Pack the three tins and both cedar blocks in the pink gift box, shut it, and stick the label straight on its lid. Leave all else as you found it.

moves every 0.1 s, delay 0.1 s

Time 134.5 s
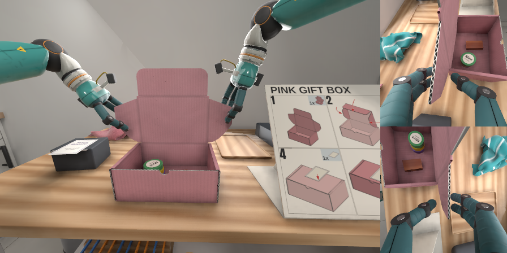C516 R524516352474594520504480598023t500479645i512519647m488520647e589451284 L446522353560577522515516402023t500521645i512481647m488480646e393500271 E500515

Rt500505500i500495500m500495500 Lt500496500i500505500m500505500
Rt500505500i500495500m500495500 Lt500496500i500505500m500505500
Rt500505500i500495500m500495500 Lt500496500i500505500m500505500
Rt500504500i500494500m500495500 Lt500496500i500505500m500505500
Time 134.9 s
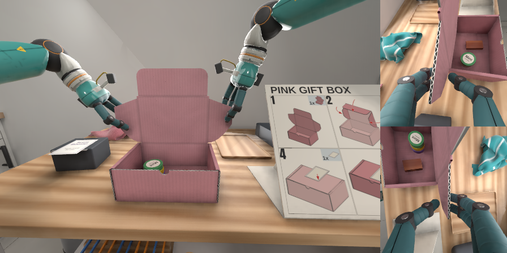C516 R524516352474594520504480598012t500485645i512514647m488514647e589451284 L446522353560577522515516402013t500516645i512486647m488486647e393500271 E500515

Rt500505500i500494500m500495500 Lt500496500i500505500m500505500
Rt500505500i500494500m500495500 Lt500496500i500505500m500505500
Rt500505500i500494499m500495500 Lt500496500i500505500m500505500
Rt500500501i500499499m500495500 Lt500496500i500505500m500505500
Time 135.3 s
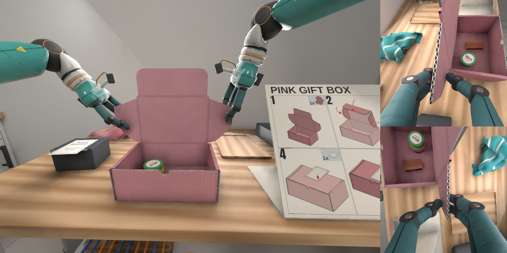C516 R524516352474594520504480598001t500490646i512508647m488509647e589451284 L446522353560577522515516402002t500511645i512492647m488492647e393500271 E500515

Rt500508496i500492496m500494497 Lt500497499i500503499m500503499
Rt500518490i500485493m500488493 Lt500488494i500510495m500509495
Rt500525484i500479489m500482489 Lt500479488i500516491m500516491
Rm500482490 Lt500476486i500518490m500518490
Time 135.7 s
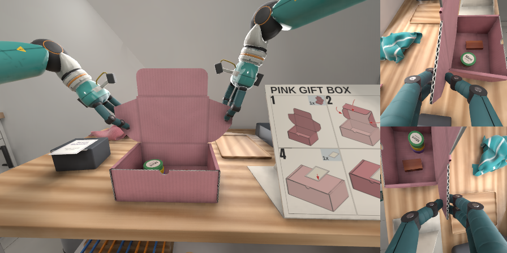C516 R524516352474594520504480598000t500493644i512507646m488506646e589451284 L446522353560577522515516402000t500509644i512495646m488494646e393500271 E500515

Rt500523486 Lt500476486i500519490m500519490
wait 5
R501500501
hold
hold
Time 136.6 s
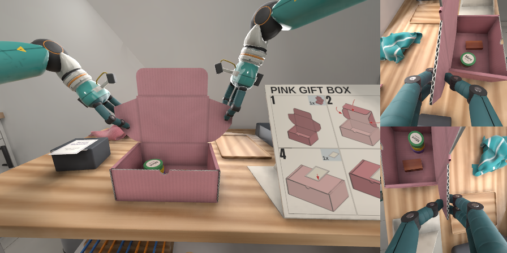C516 R524516352474594520503480598000t500493644i512507646m488506646e589451284 L446522353560577522515516402000t500509644i512495646m488494646e393500271 E500515

hold
R500500498499504500500 L500500498499498500500
R500500496498507500500 L500500496498494500500
R499499494496511500500e498492498 L500499494498490500500
R499499492495514501500e497490498 L501499493497487499500e493508491
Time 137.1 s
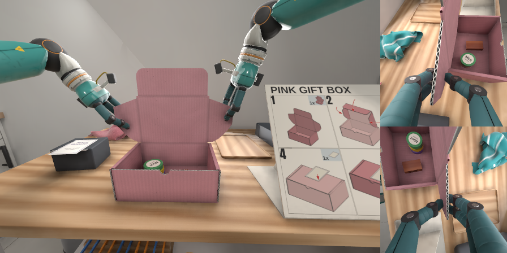C516 R524516351476595520511482598000t500493644i512507646m488507646e588450284 L447522352559577524521514403000t500509644i512495646m488494646e391501269 E500515

R498499491495516501500e499492498 L501499492496486499500
R497500490495517501500e499494499 L503500491496485499500
R496500490495517502500e499494498 L504499492497485498500
R495500491495518503500 L505499492497485497500
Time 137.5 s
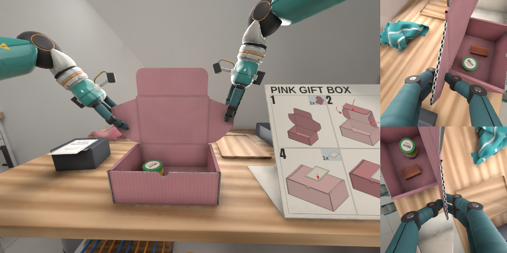C516 R524516347479596519535489593000t500493644i512506646m488508646e588446283 L447522349553578532542509409000t500508644i512495646m488494646e388504265 E500515

R494500491496518503500i500481491m500480490 L506499492497485497500
R493501491496517504500 L507500492497485496500
R492501491496517505500 L508499492498485496500
R491501491497517505500 L509499492498485496500
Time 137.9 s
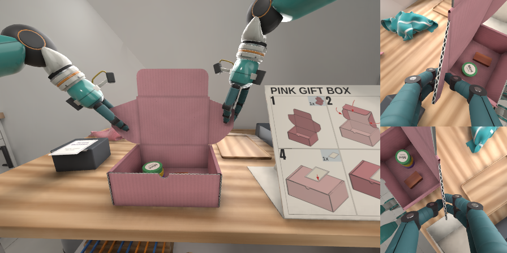C516 R523516343479596519559497581000t500493644i512506646m488507646e589445282 L448522346548578540562503421000t500508644i512495646m488493646e386506261 E500515

R491502491497517505500 L509500493499485495500
R490502492498517506500 L510501494499485494500
R490503493498517506500 L511500494500485494500
R491503493498517506500 L511500494500486494500
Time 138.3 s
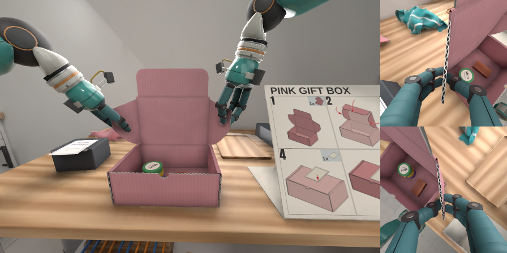C516 R519517340478595521578505562000t500493644i512506646m488507645e589443281 L451523343542576550578497438000t500508644i512494646m488494645e385510258 E500515

R490503493499516507500e500493497 L510500494500486494500
R490504494500516508500 L510501495501486494500
R490504495501516508500 L511501495502486493500
R490504495501516508500i500480490m500483492 L512502495502486493500
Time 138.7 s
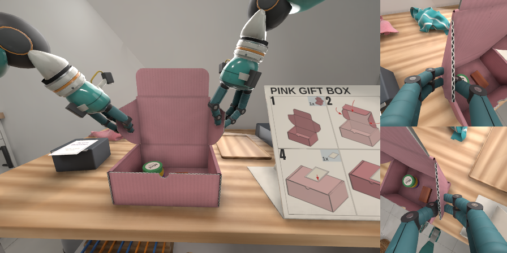C516 R516517337474593527591514540000t500492645i512506646m488506645e590440280 L454523341536572559590490457000t500509645i512494646m488495645e387514256 E500515

R489504495502516508500 L511502496502487493500i500520489m500517492
R490505496502516508500 L511502497503487493500
R490505496502515508500 L511501497503487493500
R490504496503513507500 L511500497503489494500
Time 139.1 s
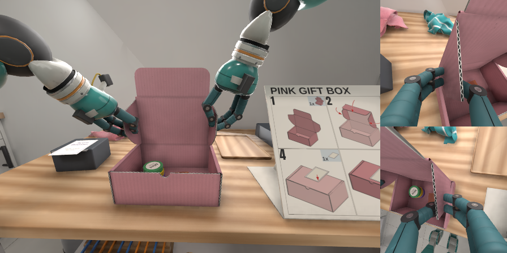C516 R512518335472589536596524517000t500491645i512506646m488505645e589437279 L457524339529567569596482477000t500509645i512495646m488495645e391521255 E500515

R492503497502509506500 L509501498503492495500
R493503498501505504500 L507501499502495496500
R495502499501502503500t500525485i500481490m500485493 L505500500501498498500
L504499500
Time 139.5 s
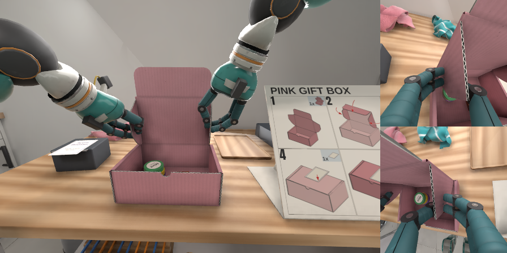C516 R510519334471586543595530505000t500491645i512506646m488505645e588437279 L459525339524563574597477488000t500509645i512495646m488495645e394525254 E500515

hold
hold
R498504498503498501500e499499500 L503502499504502500500
R498507495507498501500e501500500 L502504497507503499500
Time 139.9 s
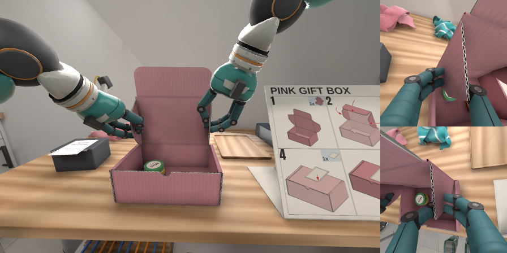C516 R510519334471585544595531505000t500491645i512507646m488505645e588436279 L459525339524562575597477488000t500509645i512495646m488495645e394525253 E500515

R499510493509498502500 L502506495510504499500t500475485i500519490m500516493
R499511492511497503500 L503507495512505499500
R499512492512497502500 L503507495512505498500e497516472
R499512492512497502500 L502507495512505499500e497515472
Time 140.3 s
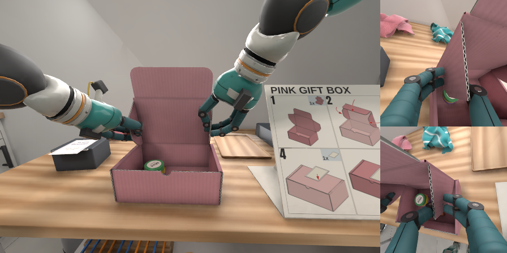C516 R510522331468577555594532511000t500491645i512506646m488505645e592441279 L459527337528550582596478481000t500509645i512494646m488495645e391531243 E500515

R499510494510495501500 L502506496511505500500e495509477
R500510496508493499500 L501506497509506502500e493505482
R501509497508492498500t500526484i500481492m500486494 L500506497508507503500e497506482
R502509496508492498500 L500506498508507502500e501509481
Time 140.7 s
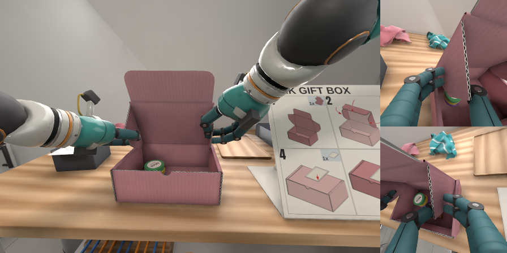C516 R511525329464568564593529521000t500491645i512506645m488505645e596448280 L458529336532539586595483472000t500509645i512494646m488495645e389534234 E500515

R502509497507493498500 L502505498508506502500e507514481
R501510497507495498500 L502506498508505502500e513517481
R500509497506496498500 L502505499507504502500e512514483
R499507498505496499500 L502504499506503501500e508509488
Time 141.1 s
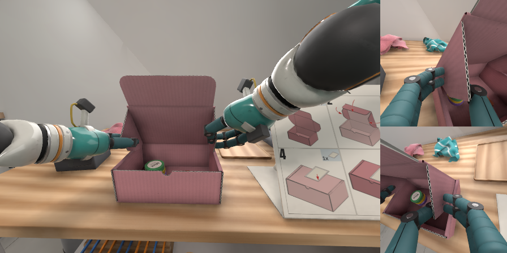C516 R512528328462562569593523530000t500491645i512506646m488506645e598453280 L457531335537530588593490465000t500509645i512494646m488495645e393540226 E500515

R498505499503497500500 L502503500e503504493
Le501501499
hold
L503501500
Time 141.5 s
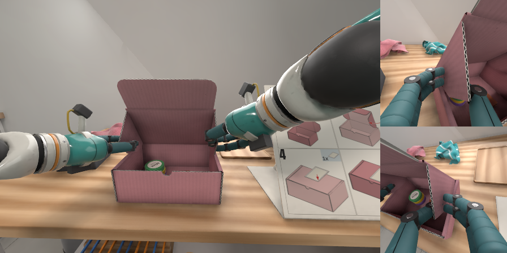C516 R512529327462559571592521532000t500491645i512506646m488506645e598455280 L457532335537526589593492463000t500509645i512495646m488495645e394541224 E500515

Rt500521488i500486494m500489495 L503501500t500475484m500515493
Rt500507497i500495499m500496499 L503504500502502500500
Rt500499500i500501500m500501500 L503507499504502501500
R498502500500498500500t500498500i500502500m500502500
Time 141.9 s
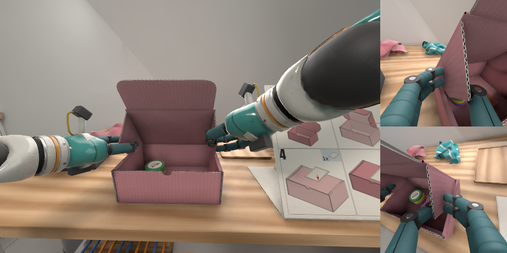C516 R512529327461559571592521533000t500489646i512507646m488506646e599455280 L457533335538523589592493462000t500509645i512494646m488495645e396543222 E500515

Rt500498499i500504500m500504500
Rt500497499i500504500m500504500
Rt500491499i500511500m500511500
Rt500493500i500512500m500509501
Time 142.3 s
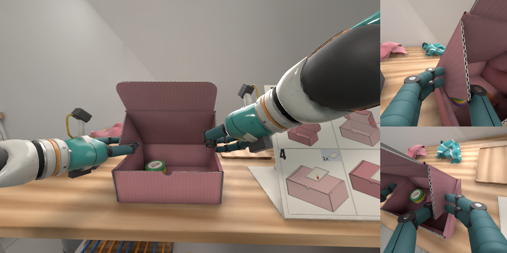C516 R512529327460559570592521534011t500484645i512513646m488512645e599455280 L457533334538523590592494462000t500510645i512494646m488495645e397544221 E500515

Ri500511500m500509501
R501499499t500496501i500506501m500506501 L501504500m500514494
R502494493t500489500i500510500m500512500 L501506500501500500500
R504488486t500484500i500513500m500516500 L501508499
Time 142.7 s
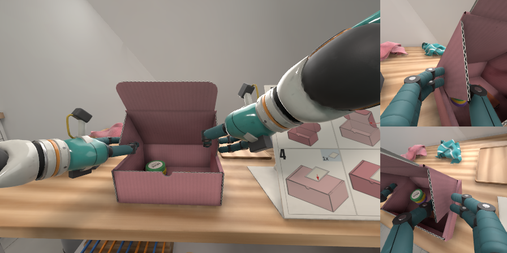C516 R512528326460559570592521534030t500476646i512524646m488522646e599454279 L458533334538522590592494462000t500510645i512495646m488495645e399545220 E500515

R506482482500499499500i500511500 L501508499
R507478482500498498500 L501506500500501501500
R507479490499496496500
R507479500498493493500
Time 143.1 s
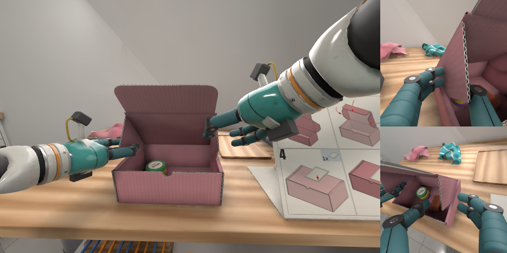C516 R515519319460561569591518537054t500464645i512535646m488535646e604447274 L458534334538521590592494462000t500510645i512495646m488495645e400546219 E500515

R508476506498490491500
R509473509497488489500e499456478
R509471511497487488500e490453478
R509470512498487488500e489458479
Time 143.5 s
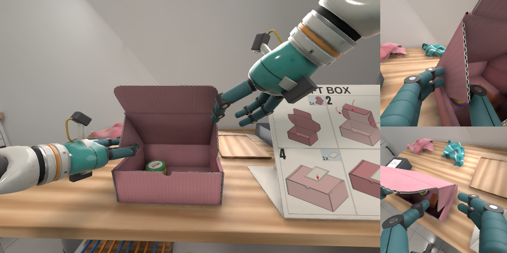C516 R519508322460570559585505552054t500464645i512535646m488535646e603429265 L458534334538521590592494462000t500510645i512495645m488495645e400546219 E500515

R509471511498487488500e489465480 Le498499500
R509475510498488489500e490475485
R508474511498489489500e497487490
R507473511498488487500
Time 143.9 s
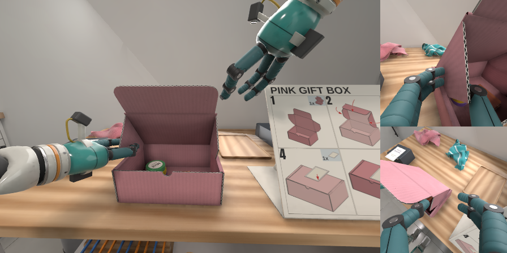C516 R523496327463578551575492566054t500464645i512535646m488535646e600418259 L458534334538521590592494462000t500510645i512495645m488495645e400546219 E500515

R501475509497486487500 Lt500474483i500518491m500513495
R493479508497486487500
R483485508497486487500
R474489507498486487500
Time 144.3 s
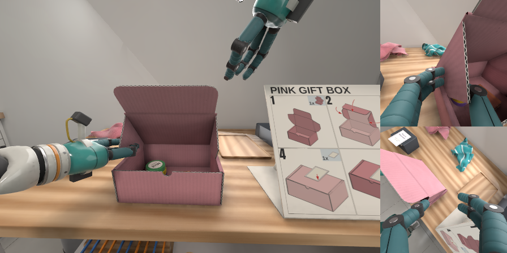C516 R520487330470586540557482580054t500464645i512535646m488535646e595417262 L458534334538521590592494462000t500510645i512495645m488495645e400546219 E500515

R467494506498487487500
R461496506498487488500e455496521
R458498506498487488500e450498520
R459498506498487488500e449501518
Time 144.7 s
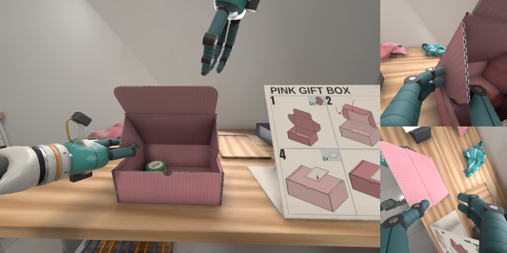C516 R504484332480592532535476590054t500464645i512535646m488535646e576416270 L458534334538521590592494462000t500510645i512495645m488495645e400546219 E500515

R459499505498487487500
R458497505498487487500 L501504501
R459498505498487488500
R462499505498488489500
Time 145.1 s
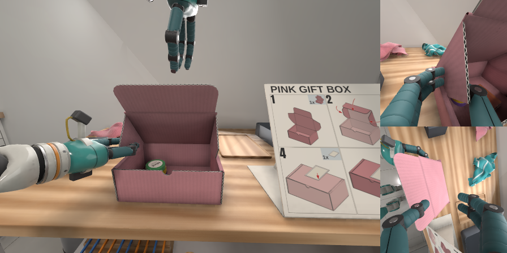C516 R486483334493596526512475596054t500464645i512535646m488535646e552420277 L458533334538521590592494462000t500510645i512495645m488495645e400546220 E500515

R470499504499491492500
R479500503500494494500
R489499502500497497500
R496499501500499499500
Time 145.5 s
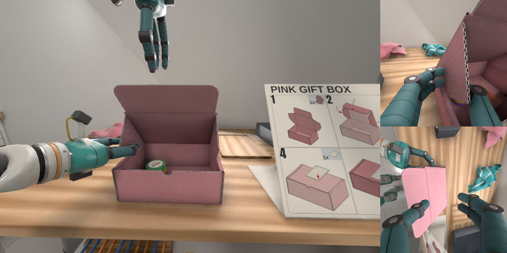C516 R476483334500597524500476597054t500464645i512535646m488535646e538425278 L458533334538521590592494462000t500510645i512495645m488495645e400546220 E500515

hold
hold
L501506500500501500500
L501508500501501500500
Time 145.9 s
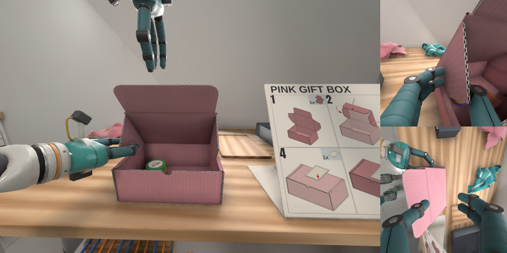C516 R476483335500597524499476597054t500464645i512535646m488535646e538425277 L458534334538520590592494462000t500510645i512495645m488495645e400546219 E500515

L501508500
hold
hold
R501509494
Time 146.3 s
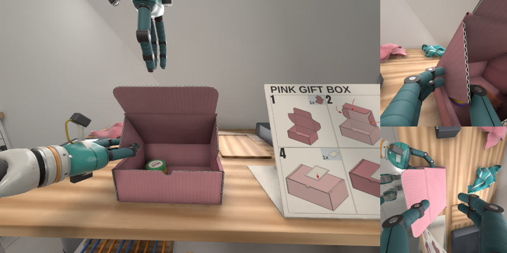C516 R476483335500597524499476597054t500464645i512535646m488535646e538425278 L458534334538519590592495462000t500510645i512495645m488495645e401546218 E500515

R501517486 Lt500473482i500517492
R501523480e510492496
R501526477500501500500
R501525479
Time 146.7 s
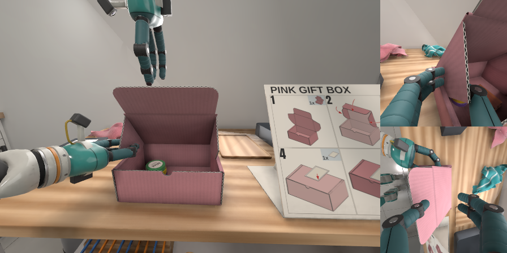C516 R477493326500597525500475597054t500464645i512535646m488535646e541423276 L458535334538519590592495462000t500510645i512495646m488495646e401546218 E500515

R500525483500500500500
R500524488501500500500
R500527493501500500500t500496500
R500529499501500500500t500496501
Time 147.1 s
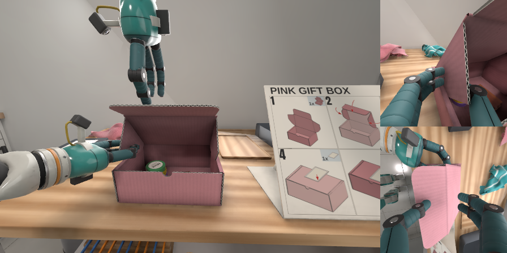C516 R477503321500597526500474597052t500466645i512535646m488535646e542423277 L458535334538518591592495462000t500510645i512495646m488495646e401547218 E500515

R500528505t500496501
R500526511501500500500t500496501e493512506
R501523516
R500517518
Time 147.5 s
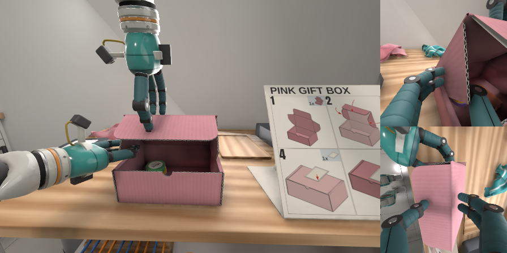C516 R477513325500596527500473596057t500461646i512535646m488535646e540428280 L458534334538518591592495462000t500510645i512495646m488495646e401547218 E500515

R500513517
R500507511t500502500
R500503506t500503500
Rt500504500
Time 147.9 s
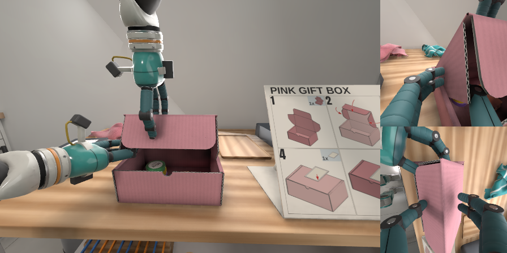C516 R477517328500596526500474596058t500459646i512535646m488535646e539432282 L458534334538519591592495462000t500510645i512495646m488495646e401547218 E500515

Rt500505500
Rt500505500
R500501502t500501500i500495500m500495500 Lt500468477i500521489m500516492
R500501501t500499500 Lt500467476m500517492
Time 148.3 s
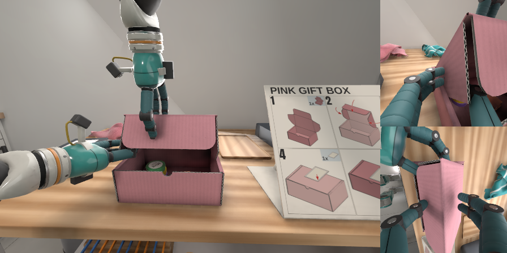C516 R477517328500596527500473596056t500461646i512534646m488534646e539432282 L458534334538519590592495462000t500509645i512495646m488495645e401547218 E500515

R500501500i500495500m500495500 Li500522489
R500502499i500495500m500495500 L500503501e504502500
R500502500t500507499i500497499m500497499 L500502501
hold
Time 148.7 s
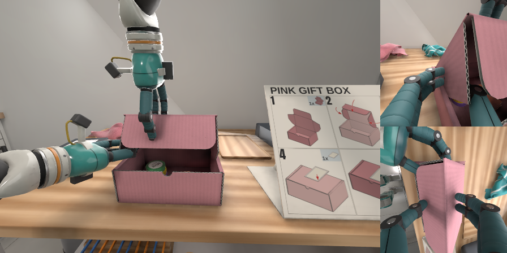C516 R477517327500596527500473596051t500460645i512529646m488529646e539432281 L458534334538519590592495462000t500509645i512495645m488495645e402547218 E500515

Rt500508499i500497499m500498499
Rm500497500
Rt500506500
R500501501
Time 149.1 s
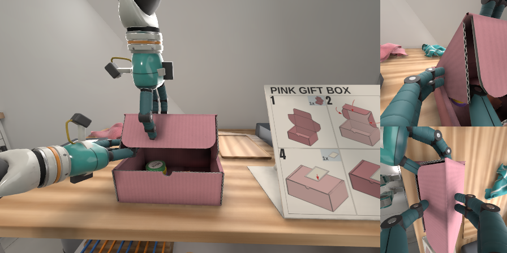C516 R477517328500596527500473596049t500462645i512528646m488528646e539432281 L458534334538519590592495462000t500509645i512495646m488495645e402547218 E500515

Lt500482490i500511496m500509497
Lt500501500i500501500m500501500
Lt500501500i500499500m500499500
Lt500502500i500497500m500497500
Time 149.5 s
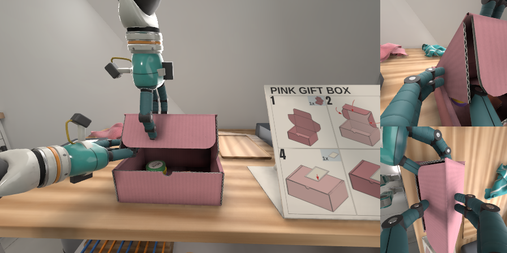C516 R477517328500596527500473596048t500463645i512528646m488528646e539432281 L458534334538519590592495462001t500512646i512494646m488495646e402547218 E500515

Ri500497500 Lt500502499i500496500m500495500
Lt500507499i500490500m500489500
Lt500508500i500488500m500485501
Rt500506499i500495499m500496499 Lt500505501i500491501m500485502
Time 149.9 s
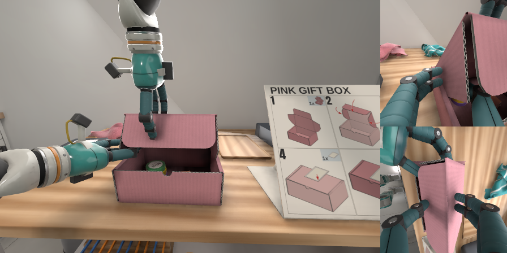C516 R477517328500596527500473596048t500463645i512528646m488528646e539432281 L458534334539519590592495462014t500518645i512485646m488487645e402547218 E500515

Lt500502500m500487502
Lm500497501
L500500495m500502500e504503495
L500499487m500504500e509506485
